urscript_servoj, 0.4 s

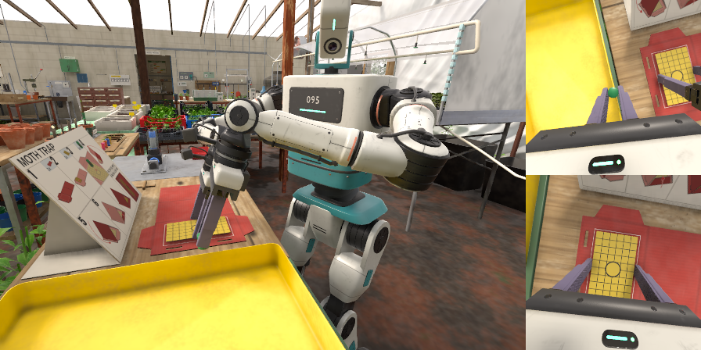R joints 68 23 -77 100 -130 99 95, 505 -98 21, 31 -14 -94, -40 -91 0, 100. L joints 76 28 -70 88 -112 85 27, 581 92 102, 30 -16 -94, -48 -88 0, 23. Torso joints 369. Base. Camera 807 537 403, -62 -72 -32, -76 65 1
servoj([1.1821, 0.4004, -1.3518, 1.7469, -2.2623, 1.7244, 1.6560]) # right
rq_move(57) # right
servoj([1.3292, 0.4826, -1.2165, 1.5350, -1.9585, 1.4900, 0.4721]) # left
rq_move(209) # left
set_torso([0.369])
set_base([0.000, 0.000, 0.0000])

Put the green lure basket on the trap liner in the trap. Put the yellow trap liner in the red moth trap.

servoj([1.1829, 0.4004, -1.3514, 1.7455, -2.2618, 1.7247, 1.6552]) # right
rq_move(31) # right
rq_move(212) # left
set_base([0.000, 0.000, -0.0001])
